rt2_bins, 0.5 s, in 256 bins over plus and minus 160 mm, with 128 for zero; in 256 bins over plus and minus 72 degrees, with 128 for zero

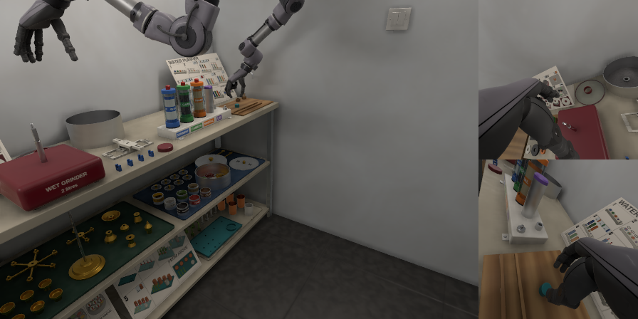R 218 -537 897, 0 0 -100, 95 33 0, 40, tips 15 20 124, 23 75 125, 5 75 125, -11 40 66, -27 38 59. L 553 285 1184, 0 0 -100, -100 0 0, 96, tips 15 12 123, 26 -105 124, 5 -106 125, -16 -106 122, -40 -102 103. Base. Camera -79 1014 1252, 17 -89 -42, -98 -17 -3

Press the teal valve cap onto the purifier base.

0 125 122 118 128 128 128 148 128 128 128 128 128 128 128 128 128 128 128 128 128 128 128 128 128 128 128 128 128 0 128 128 128 128 128 128 128 128 128 128 128 128 128 128 128 128 128 128
